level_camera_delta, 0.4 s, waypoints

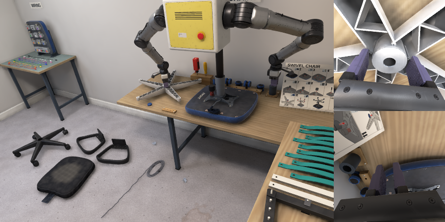R 614 822 1539, 0 100 -1, -54 -1 -84, 18. L -137 929 1966, 0 100 0, -4 0 100, 76. Base. Camera 1640, -7 52 85, 99 14 0

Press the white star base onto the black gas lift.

R500500500 L499501501500500500460 B500500500
